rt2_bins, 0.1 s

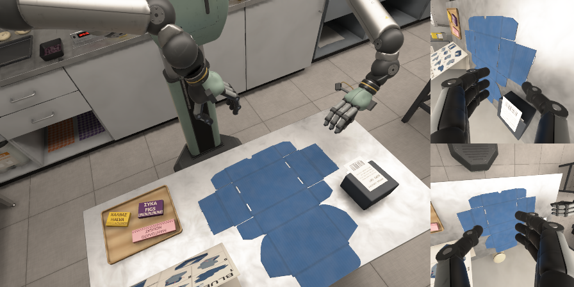R 483 -64 336, 5 31 -95, 3 95 32, 57, tips 0 -44 145, 23 31 147, 0 31 147, -23 31 147. L 584 317 142, 14 -71 -69, -5 69 -72, 57, tips 0 45 145, 23 -30 147, 0 -30 147, -23 -31 147. Base. Camera 962 -247 867, -58 18 -80, 43 90 -11

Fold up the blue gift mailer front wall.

0 132 121 119 133 128 127 178 128 131 128 128 126 128 128 126 128 128 126 128 129 127 125 128 128 128 176 128 126 128 128 128 128 128 128 128 128 130 128 128 128 128
